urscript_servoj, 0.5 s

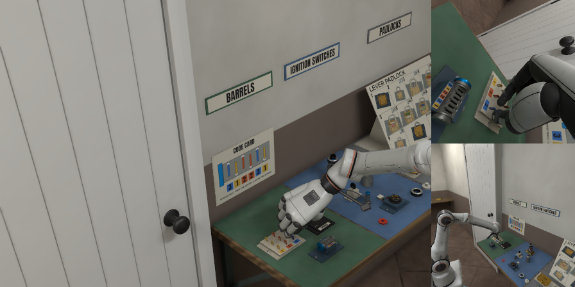R joints -4 9 111 41 59 -153, 612 190 43, 47 9 -88, -14 99 3, 0, tips 21 50 177, 22 82 178, 9 62 106, -14 57 93, -30 56 84. Torso joints 338. Base. Camera -526 939 1144, 79 -36 -49, -45 -89 -8
servoj([-0.0773, 0.1612, 1.9337, 0.7170, 1.0290, -2.6691])
rq_move(255)
set_thumb([0.021, 0.050, 0.177])
set_index([0.022, 0.082, 0.178])
set_middle([0.009, 0.062, 0.106])
set_ring([-0.014, 0.057, 0.093])
set_little([-0.030, 0.056, 0.084])
set_torso([0.338])
set_base([0.000, 0.000, 0.0000])

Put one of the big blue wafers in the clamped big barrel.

servoj([-0.0791, 0.1723, 1.9479, 0.7414, 1.0111, -2.6911])
set_thumb([0.021, 0.051, 0.176])
set_middle([0.009, 0.062, 0.105])
